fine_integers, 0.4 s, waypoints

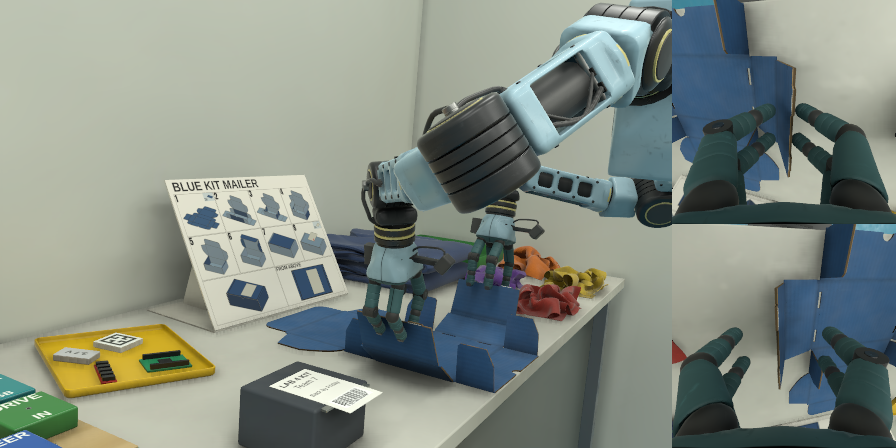R 399 -144 100, -2 21 -98, -12 97 21, 83, tips 18 -51 132, 19 48 132, -19 48 132, -19 -48 132. L 353 239 98, 3 -20 -98, -12 97 -21, 20, tips 19 19 130, 19 -16 130, -19 -17 130, -19 16 130. Base. Camera -199 1068 392, 63 -76 -15, -76 -64 6
39940,-14370,9994,1838,-31094,-3276,8330,1849,-5128,13196,1857,4822,13203,-1857,4820,13200,-1857,-4828,13208,35348,23931,9779,-1878,31013,-3226,1969,1906,1941,13027,1857,-1648,12983,-1857,-1744,12967,-1857,1642,12976,0,0,0

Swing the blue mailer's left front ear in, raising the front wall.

38316,-7707,14761,1836,-31109,-2952,11133,1870,-6619,13093,1857,6594,13099,-1857,6538,13094,-1857,-6597,13102,33037,20919,14130,-1769,31145,-3106,2549,1906,2067,13059,1857,-2130,13124,-1857,-1996,13041,-1857,2109,13135,1,-3,-2
